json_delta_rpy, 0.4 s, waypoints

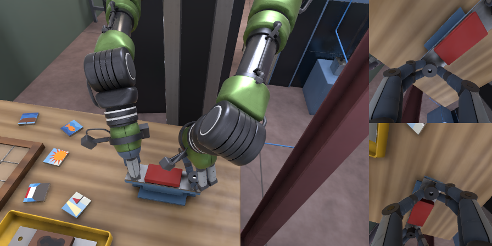R 479 -201 79, -1 0 -100, -97 -25 1, 21, tips 0 -20 145, 12 18 147, -12 18 146. L 510 -60 78, 1 0 -100, -89 -45 0, 20, tips 0 19 144, 12 -17 145, -12 -18 146. Base. Camera 788 -119 558, -68 7 -73, 7 100 4

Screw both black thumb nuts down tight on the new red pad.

{"right": {"position": {"x": 1.0, "y": 0.3, "z": 0.2}, "rotation": {"roll": -0.3, "pitch": -0.5, "yaw": -3.7}, "grip": 0.04, "thumb": {"thumb_x": 0.0, "thumb_y": 11.1, "thumb_z": -3.5}, "index": {"index_x": 0.0, "index_y": -9.6, "index_z": -2.9}, "middle": {"middle_x": 0.0, "middle_y": -7.8, "middle_z": -2.5}}, "left": {"position": {"x": 0.2, "y": 0.0, "z": 0.9}, "rotation": {"roll": 0.2, "pitch": 0.3, "yaw": -3.8}, "grip": 0.04, "thumb": {"thumb_x": 0.0, "thumb_y": -7.1, "thumb_z": -2.0}, "index": {"index_x": 0.0, "index_y": 3.9, "index_z": -0.9}, "middle": {"middle_x": 0.0, "middle_y": 4.9, "middle_z": -1.0}}, "base": {"forward": 0.2, "left": 0.1, "turn_left": 0.0}}
